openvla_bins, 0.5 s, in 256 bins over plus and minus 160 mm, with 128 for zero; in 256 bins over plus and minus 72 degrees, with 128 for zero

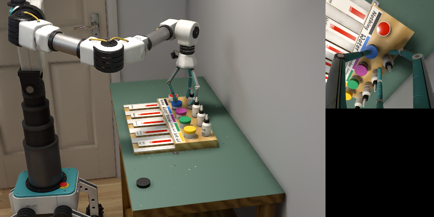R 92 -38 1864, -2 91 42, 98 -5 17, 64, tips 0 -38 199, 33 19 199, -34 19 199. Base. Camera 842, -1 -90 -43

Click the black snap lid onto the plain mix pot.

87 142 64 128 128 128 95 128 128 128 128 128 128 128 128 128 128 128 128
